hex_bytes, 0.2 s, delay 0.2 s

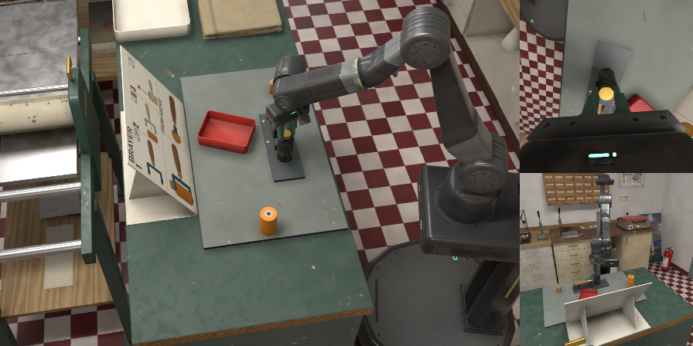R 88 1366 1176, 0 100 0, -86 0 -51, 26. Base. Camera 1492, 1 80 60, 100 -1 0

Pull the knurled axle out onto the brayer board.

8008008007F97FF2ADFFF800800800
